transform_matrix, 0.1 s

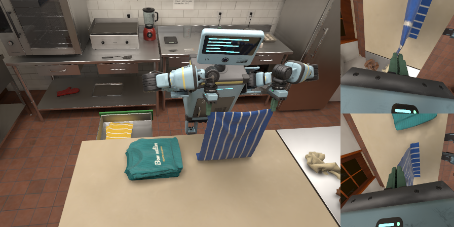R 370 -144 1273, 26 -1 -97, -97 1 -26, 2. L 371 224 1274, 25 0 -97, -97 1 -25, 2. Base. Camera 1169 -465 2004, -74 11 -67, 12 99 3
right matrix: -0.014 -0.966 0.257 0.370 -1.000 0.012 -0.006 -0.144 0.003 -0.257 -0.967 1.273; gripper: 0.002
left matrix: -0.008 -0.968 0.250 0.371 -1.000 0.009 0.003 0.224 -0.005 -0.250 -0.968 1.274; gripper: 0.002
base: 0.000 0.000 0.000

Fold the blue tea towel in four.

right matrix: -0.004 -0.966 0.258 0.389 -1.000 0.004 -0.003 -0.145 0.002 -0.258 -0.966 1.255; gripper: 0.000
left matrix: -0.006 -0.968 0.252 0.392 -1.000 0.007 0.004 0.223 -0.005 -0.252 -0.968 1.255; gripper: 0.000
